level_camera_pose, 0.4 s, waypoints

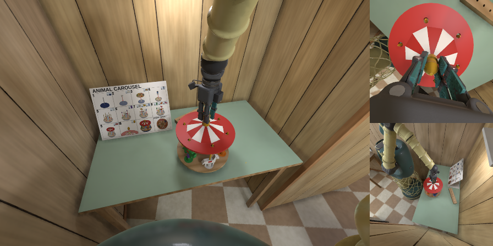R 91 402 478, 0 100 1, 68 0 74, 27. Base. Head 3 43. Camera 674, 0 68 73, 100 0 0
R523601370500600501568500574027 B500500500 E500500

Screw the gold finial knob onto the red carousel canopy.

R523601370500600501568500574044
